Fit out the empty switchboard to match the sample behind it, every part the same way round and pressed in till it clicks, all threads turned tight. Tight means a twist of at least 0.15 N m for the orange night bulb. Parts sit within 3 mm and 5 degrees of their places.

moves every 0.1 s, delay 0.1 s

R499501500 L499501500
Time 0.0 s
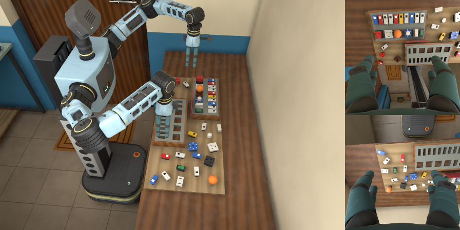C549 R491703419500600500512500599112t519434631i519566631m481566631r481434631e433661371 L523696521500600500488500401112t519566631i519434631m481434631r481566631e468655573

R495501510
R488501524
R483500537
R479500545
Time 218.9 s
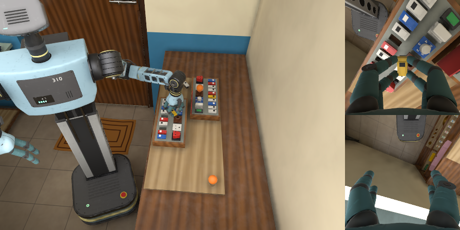C549 R373674353500600500595500532112t519434631i519566631m481566631r481434631e298626363 L497751477491600496570509571015t519515629i519484631m481484631r481515630e428706503

L471521517499440503500e455504483
L478524512499456502500
L487520507500474502500
L493513503500487501500
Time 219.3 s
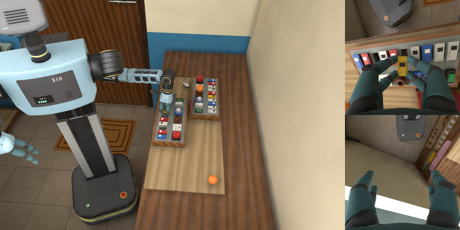C549 R373674353500600500595500532112t519434631i519566631m481566631r481434631e298626363 L488755481493599490518511598015t519515629i519484631m481484631r481515630e417707499

hold
hold
hold
L500501500
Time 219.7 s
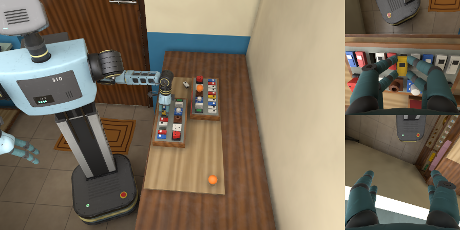C549 R373674353500600500595500532112t519434631i519566631m481566631r481434631e298626363 L487758482494599489507511599015t519515629i519484631m481484631r481515630e414708497

hold
L501504500500500499500
L500507501
L500508501500501498500
L500508501
L502506502
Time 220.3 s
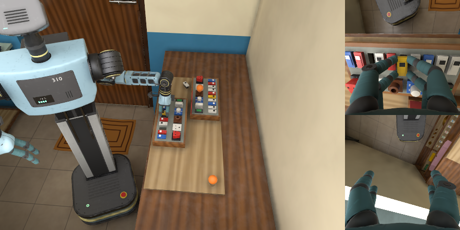C549 R373674353500600500595500532112t519434631i519566631m481566631r481434631e298626363 L487760482495599489507511599015t519515629i519484631m481484631r481515630e414708496

L503504503
L502503502503500498500
L500502500505499496500e495495504
L499503499508499494500
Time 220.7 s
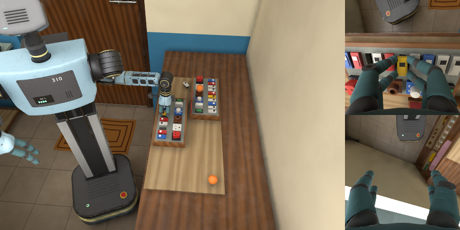C549 R373674353500600500595500532112t519434631i519566631m481566631r481434631e298626363 L487761482496599490508511599015t519515629i519484631m481484631r481515630e414708496

L499504498508500493500e490490506
L499504498506500495500t500473486m500544466
L499504499
hold
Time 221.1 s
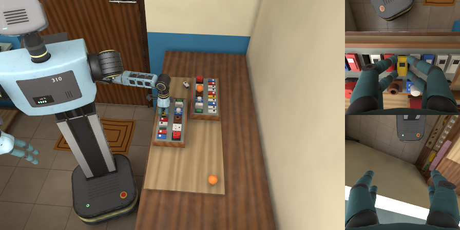C549 R373674353500600500595500532112t519434631i519566631m481566631r481434631e298626363 L487761482502600498508502600015t519515629i519484631m481484631r481515630e411705498

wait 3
L500501500
L500500500t500479490i500536477m500536477r500466479
Lt500492498i500514495m500514495r500487495
Lt500501500i500499500m500499500r500501500
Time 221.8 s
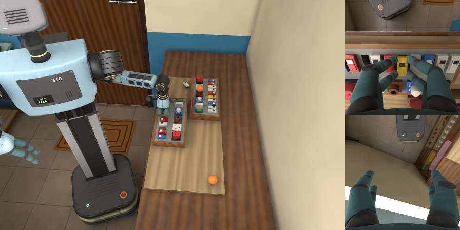C549 R373674353500600500595500532112t519434631i519566631m481566631r481434631e298626363 L487762482503600499508501600015t519515629i519484630m481484631r481515630e411705498

Lt500503500i500497500m500497500r500503500
Lt500505500i500495500m500495500r500504500
L500501500t500508500i500491500m500491500r500507500
Lt500509501i500490500r500508500
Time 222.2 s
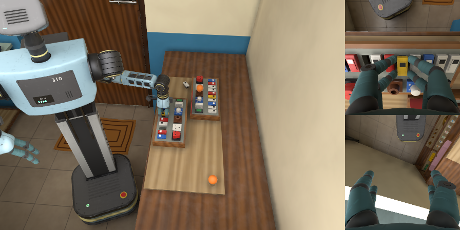C549 R373674353500600500595500532112t519434631i519566631m481566631r481434631e298626363 L487762482503600499508501600021t519518630i519482631m481481631r481519630e411705498

Lt500510502i500489501m500490501r500509501
Lt500511502i500489501m500493500r500509501
Lt500510502i500494501m500499500r500503501
L500502502i500501500r500499500
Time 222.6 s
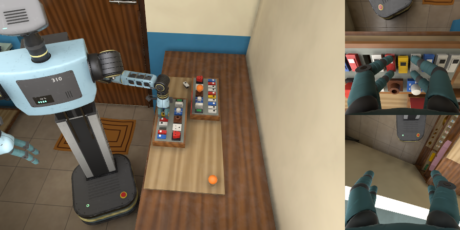C549 R373674353500600500595500532112t519434631i519566631m481566631r481434631e298626363 L487761481503600499508501600038t519526630i519471631m481472631r481528631e411705498

L500496501501500501500i500504500m500502500
L500490501501500503500t500498501i500505500m500505500r500494500
L501490500t500488500i500512500m500512500r500488500
Lt500487499i500512500m500512500r500488500
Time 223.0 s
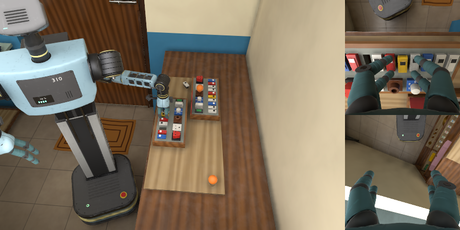C549 R373674353500600500595500532112t519434631i519566631m481566631r481434631e298626363 L487760482502600500508500600041t519531632i519473631m481475631r481526631e411705498

L500499500t500486499i500512500m500511500r500488500
Lt500494500i500505500m500505500r500495500
Lt500495500i500505500m500504500r500496500
L500503501t500497499i500505498m500505498r500495498
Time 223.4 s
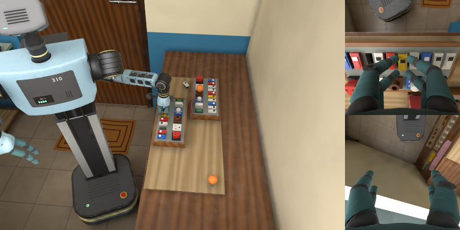C549 R373674353500600500595500532112t519434631i519566631m481566631r481434631e298626363 L487758481500600500508500600013t519515631i519486631m481487631r481513631e413705499

Lt500488495i500518492m500518492r500482492
L500504500t500496499i500506498m500506498r500494498
L500511500t500490496i500514494m500514494r500486494
L500519500t500502501i500497502m500499501r500501501
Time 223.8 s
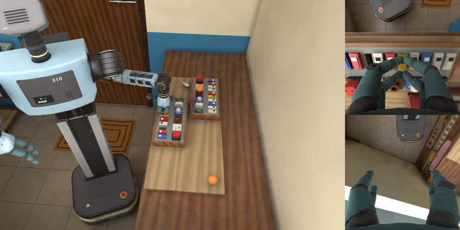C549 R373674353500600500595500532112t519434631i519566631m481566631r481434631e298626363 L487759482500600500508500600000t519508629i519495628m481494629r481506629e413705499

L500520500t500503502i500494503m500495502r500505502
L499517500
L499515500i500493503m500494502r500506502
L500515500t500502501i500492504m500493503r500507503
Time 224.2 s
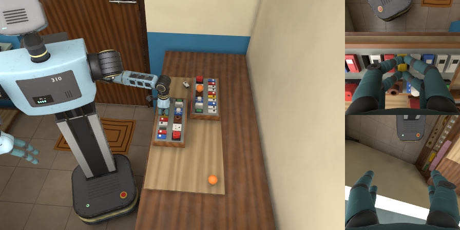C549 R373674353500600500595500532112t519434631i519566631m481566631r481434631e298626363 L487762482501600500508500600000t519510630i519495628m481494629r481506629e413705498

Li500491504m500492504r500508504
Li500490504m500491504r500509504
Li500489505m500490505r500510505
Lt500503502i500487506m500489505r500511505
L500513500t500508502i500481506m500483505r500517505
L500502500t500509501i500479505m500481505r500519505
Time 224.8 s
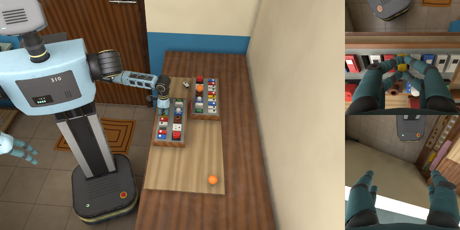C549 R372674353500600500595500532112t519434631i519566631m481566631r481434631e298626363 L487762482501600500508500600000t519510630i519494628m481493629r481507629e413705498

L501491502t500508502i500480506m500482506r500518506
L506481510499504501500t500501500i500480506m500483506r500505502
L512474524500509500500t500498499i500500501m500501499r500498499
L521477544500517500500t500490496i500521492m500520492r500481492
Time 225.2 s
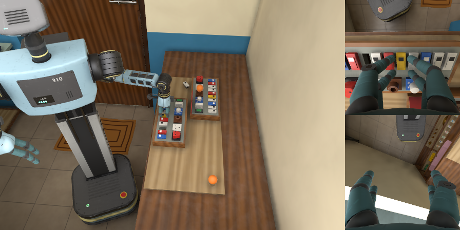C549 R374674353500600500595500532112t519434631i519566631m481566631r481434631e298626363 L488758483500600500510500600024t519516632i519476634m481477634r481520633e413705499

L529484561500524500500t500499500i500510497m500510497r500493498e524480527
L535491573500529500500t500495498i500513494m500513495r500489496e528485522
L537495578500531500500t500502502i500497501m500497502r500504502e530491515
L537497580500532499500t500501501e534494512
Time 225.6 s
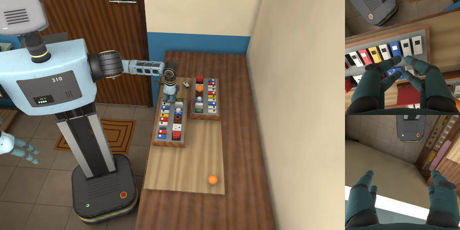C549 R373674353500600500595500532112t519434631i519566631m481566631r481434631e298626363 L496753502499600499534501594004t519511630i519491629m481492629r481508629e419700507

L536499580501533499500m500495502e539496508
L536500581501533499500r500503501e543491510
L537502581501532499500e550490507
L537506580501532499500e557485506
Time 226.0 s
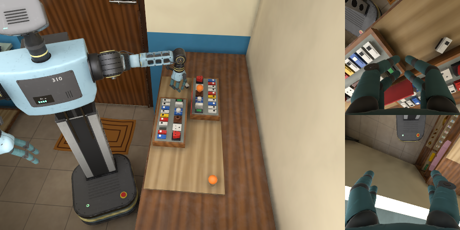C549 R373674353500600500595500532112t519434631i519566631m481566631r481434631e298626363 L509753530499600498568502573009t519513631i519487631m481487631r481512631e436696512

L535511576501530498500
L528519560502524498500
L519523542503517499500
L510519523503510499500
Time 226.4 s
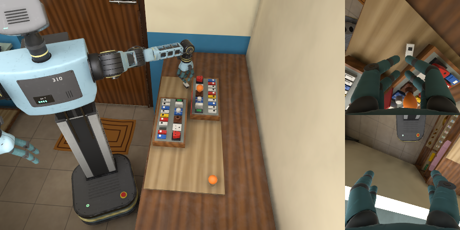C549 R373674353500600500595500532112t519434631i519566631m481566631r481434631e298626363 L518756549499600497585502553009t519513631i519487631m481487631r481513631e451692513

hold
L500506505
hold
hold
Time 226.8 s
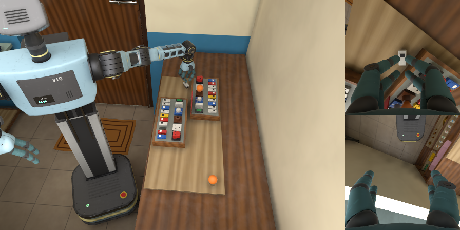C549 R373674353500600500595500532112t519434631i519566631m481566631r481434631e298626363 L519760554500600499588501548009t519513631i519487631m481487631r481513631e458690512

hold
L499512500
L499522500
L499525500
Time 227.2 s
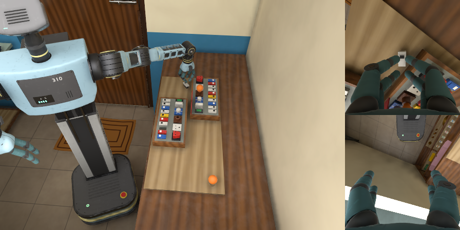C549 R373674353500600500595500532112t519434631i519566631m481566631r481434631e298626363 L519762554500600500588500548009t519513631i519487631m481487631r481513631e458690512

L499522501
L499516501
L498510500
L495506500
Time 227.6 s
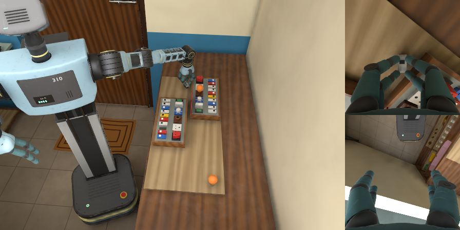C549 R373674353500600500595500532112t519434631i519566631m481566631r481434631e298626363 L519768554500600500588500548009t519513631i519487631m481487631r481513631e461691509

L490503501
L486503502
L484502502
L487502501
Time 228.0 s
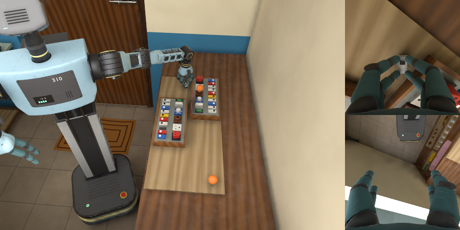C549 R373674353500600500595500532112t519434631i519566631m481566631r481434631e298626363 L516769554500600500588500548009t519513631i519487631m481488631r481513631e457692510

hold
hold
Li500499501m500499501
hold
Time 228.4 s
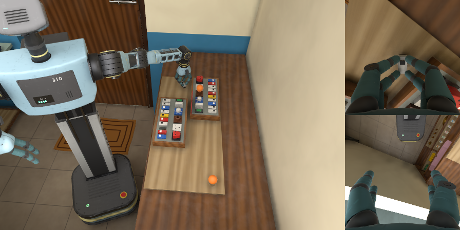C549 R373674353500600500595500532112t519434631i519566631m481566631r481434631e298626363 L514769554500600500588500548009t519513631i519487631m481488631r481513631e455693511

hold
L499499500
L499496501t500506500i500493500m500492500r500506500
L499494501t500515500i500483500m500484500r500516500
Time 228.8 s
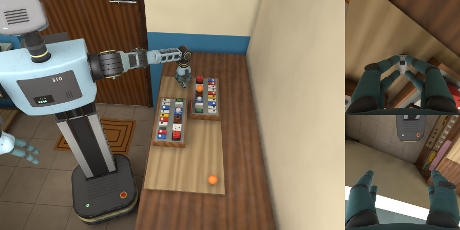C549 R373674353500600500595500532112t519434631i519566631m481566631r481434631e298626363 L514768554500600500588500548010t519513631i519487631m481487632r481513631e455693511

L499493500t500513500i500487500m500487500r500513500
L499493500t500508500i500492500m500492500
L500494500t500502500r500502500
hold
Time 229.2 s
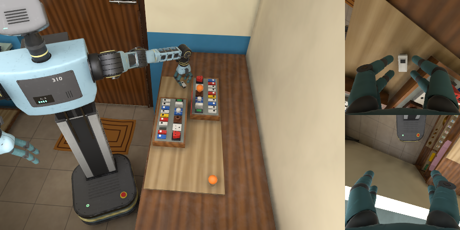C549 R373674353500600500595500532112t519434631i519566631m481566631r481434631e298626363 L514766554500600500588500548037t519526631i519474632m481474632r481526631e453692512

hold
hold
hold
L500508499e503505496
L501514498e507507494
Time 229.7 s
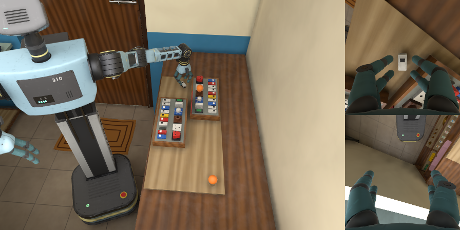C549 R373674353500600500595500532112t519434631i519566631m481566631r481434631e298626363 L514765554500600500588500548037t519526631i519474632m481473632r481526631e453692512

L501517498e508506493
L501515498
L500511499
Lt500494500i500507500m500507500r500494500
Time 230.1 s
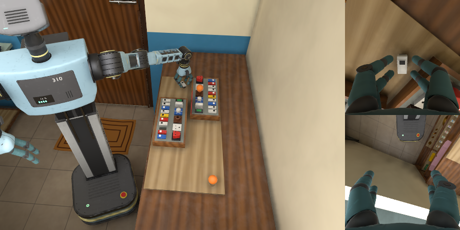C549 R373674353500600500595500532112t519434631i519566631m481566631r481434631e298626363 L514770554500600500588500548037t519526631i519474632m481473632r481526631e456693510

Lt500495500i500506499m500506499r500495499
L500501500t500486495i500522492m500523492r500478492
Lt500495500i500506500m500506500r500495500
Lt500497501i500503501m500500501r500501501
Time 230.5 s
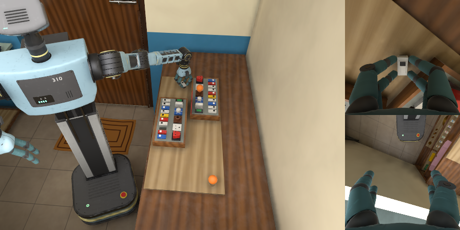C549 R373674353500600500595500532112t519434631i519566631m481566631r481434631e298626363 L514771554500600500588500548018t519518630i519484629m481483630r481517629e456694510

Lt500491497i500514495m500515494r500486495
L499501500500499500500t500479490i500532482m500533481r500467482
Lt500470482i500543467m500544467r500456468
Li500542468m500542469r500458469
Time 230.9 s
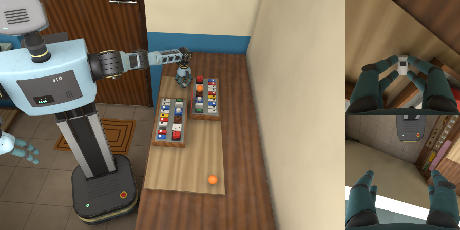C549 R373674353500600500595500532112t519434631i519566631m481566631r481434631e298626363 L514771554500600500588500548015t519516630i519485630m481484630r481516630e456694510

Lt500472484
L500498500t500473484
L499484498
L497468493500498500500
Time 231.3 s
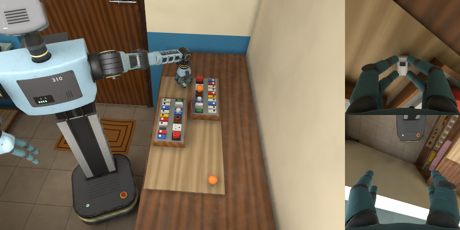C549 R373674353500600500595500532112t519434631i519566631m481566631r481434631e298626363 L515769554500600500587500549015t519516629i519485630m481484630r481516630e455694510

L492453478501493499500e460500512
L486447460501488499500e450505508
L479455441501483499500e446513500
L474468427501478500500e449519491
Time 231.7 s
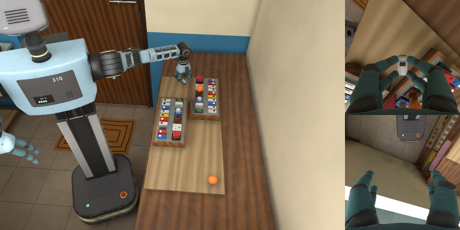C549 R373674353500600500595500532112t519434631i519566631m481566631r481434631e298626363 L512754544501600502582498557015t519516629i519485630m481484630r481515630e441695513

L472483418501476500500e455524483
L472493414501474500500e463527477
L475498412502472500500
L479500410502471501500e482521478
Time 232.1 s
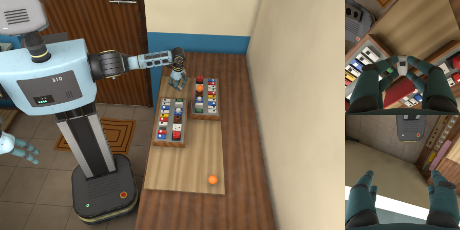C549 R373674353500600500595500532112t519434631i519566631m481566631r481434631e298626363 L504750518501600506564495577015t519516629i519485630m481484630r481515630e428702506

L482500409502470501500e492512487
L483501409501471501500e501503497
L479502411501472501500e506500502
L473503412501474501500e510499503
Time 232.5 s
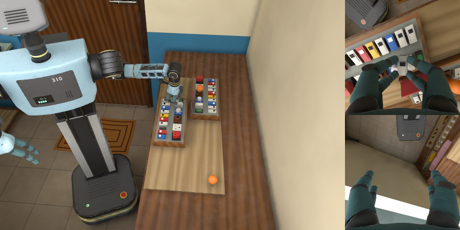C549 R373674353500600500595500532112t519434631i519566631m481566631r481434631e298626363 L499750490499600509537492593015t519516629i519485630m481484630r481515630e426705504

L466508415501476501500e513498504
L462514421501478502500e515500502
L467521439500483502500e514499502
L475526459499488501500e508501499
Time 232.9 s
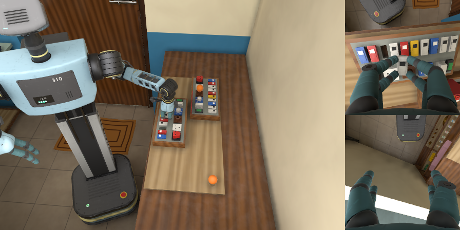C549 R373674353500600500595500532112t519434631i519566631m481566631r481434631e298626363 L489753465496599511514489598015t519516629i519485630m481484630r481515630e431705505

L485521477
Lt500474485m500542468
L496506496499499501500
hold
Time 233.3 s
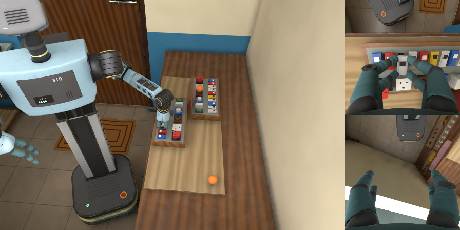C549 R373674353500600500595500532112t519434631i519566631m481566631r481434631e298626363 L486758459495599510508490599015t519516629i519485630m481484630r481515630e431705504

hold
hold
L500504500500499500500
L500507501
L500509501
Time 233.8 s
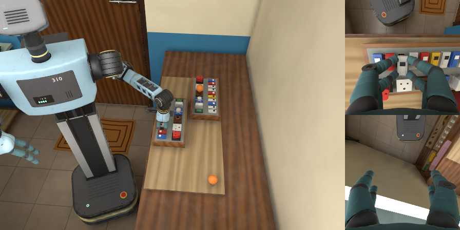C549 R373674353500600500595500532112t519434631i519566631m481566631r481434631e298626363 L486759459494599510508490599015t519516629i519485630m481484630r481515630e431705504

L500509501500499500500
L501506499
L502504497499499499500
L502503498496500498500
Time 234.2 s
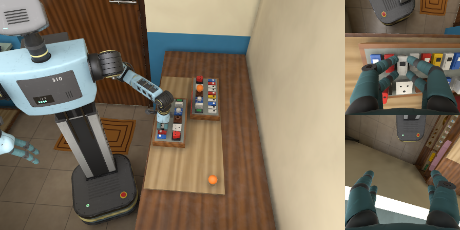C549 R373674353500600500595500532112t519434631i519566631m481566631r481434631e298626363 L486761459494599510507490599015t519516629i519485630m481484630r481515630e431706504

L501503500494500497500
L500503502491500495500
L499503503491500495500
L499503503493500496500
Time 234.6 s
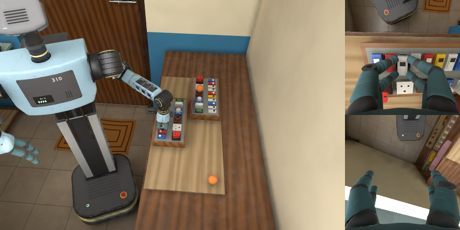C549 R373674353500600500595500532112t519434631i519566631m481566631r481434631e298626363 L486761459497600505506495600015t519516629i519485630m481485630r481516630e428705504

L499503502496500497500
L500503501
Lt500474486i500542467
hold
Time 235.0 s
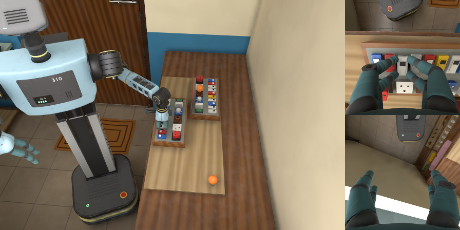C549 R373674353500600500595500532112t519434631i519566631m481566631r481434631e298626363 L486762460501600499506501600015t519516629i519485630m481485630r481516630e424703505

hold
L500501501
L500500500t500480491i500534478m500534479r500466479
Lt500493498i500513495m500513495r500487495
L500500500t500501500i500499500m500499500r500501500
Lt500503500i500497500m500497500r500503500
Lt500504500i500495500m500495500r500504500
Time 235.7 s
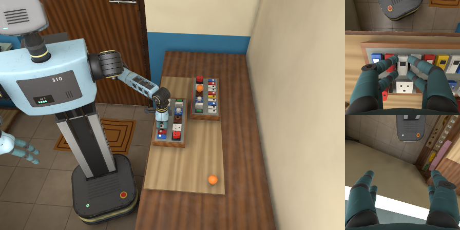C549 R373674353500600500595500532112t519434631i519566631m481566631r481434631e298626363 L486762460501600499506501600018t519518630i519483630m481483630r481518630e423703505

Lt500507500i500492500m500493500r500506500
Lt500508501i500490501m500493501r500508501
L500501501t500509502i500489502r500509501
L500500501t500509502i500488502r500506501
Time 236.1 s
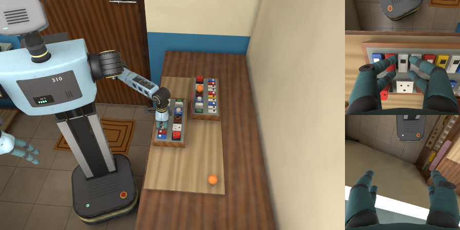C549 R373674353500600500595500532112t519434631i519566631m481566631r481434631e298626363 L486761459501600499506501600024t519521629i519481629m481477630r481522630e423703505

L499495502501500501500t500510502i500488502m500499500r500504501
L499489502t500500502i500501502m500506500r500496501
L499490502t500489500i500511500m500512500r500489500
Lm500512500r500488500
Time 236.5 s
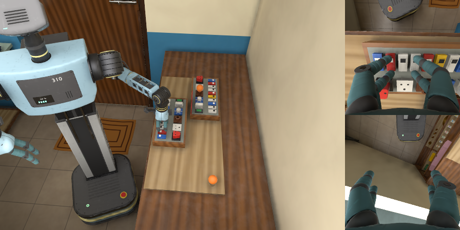C549 R373674353500600500595500532112t519434631i519566631m481566631r481434631e298626363 L485760460500600499506501600042t519529631i519471632m481475631r481527631e424703505

L499499500t500487499i500514499m500507500r500488499
Lt500495500i500506500m500505500r500494500
L500502500t500495500i500505500m500503500r500495500
L500503500t500495498i500509497m500510497r500491497
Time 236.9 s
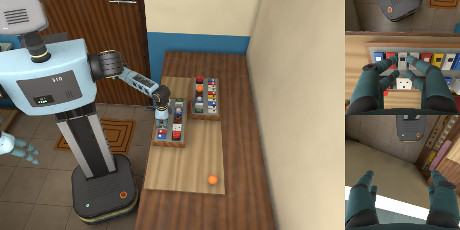C549 R373674353500600500595500532112t519434631i519566631m481566631r481434631e298626363 L485758460500600500506500600012t519513631i519486631m481487631r481514631e424703505

Lt500482492i500527486m500527486r500474486
L500504500t500495498i500510496m500509496r500491496
L500511501t500504502i500495502m500494502r500505502
L500518501i500493503
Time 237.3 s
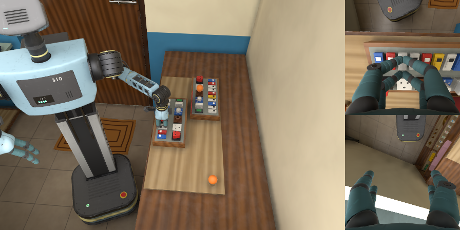C549 R373674353500600500595500532112t519434631i519566631m481566631r481434631e298626363 L485759460500600500506500600000t519506628i519495628m481495629r481506628e424703505

L500520501t500503502i500495503
L499517500
Lr500502501
Li500497502
